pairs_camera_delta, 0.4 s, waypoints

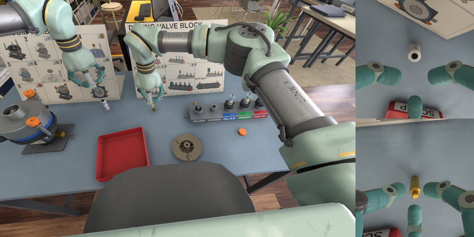R -105 -72 599, -1 61 79, 88 37 -28, 25, tips 0 -21 146, 18 10 147, -17 10 147. L -317 -122 554, 0 61 79, 44 -71 55, 33, tips 0 25 133, 22 -12 132, -21 -12 132. Base. Head -6 52. Camera 489, 0 -61 -79

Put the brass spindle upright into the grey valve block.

R: position x=+0 y=+14 z=+17 rotation rx=+0.3 ry=-0.2 rz=+0.1 grip=+1 thumb thumb_x=+0 thumb_y=+1 thumb_z=+0 index index_x=+0 index_y=+0 index_z=+0 middle middle_x=+0 middle_y=+0 middle_z=+0 | L: position x=+1 y=+0 z=+0 rotation rx=-0.1 ry=-0.3 rz=+0.0 grip=-1 thumb thumb_x=+0 thumb_y=+0 thumb_z=+0 index index_x=+0 index_y=+0 index_z=+0 middle middle_x=+0 middle_y=+0 middle_z=+0 | base forward=+0 left=+0 turn_left=+0.0 | head pan=+0.1 tilt=+0.0
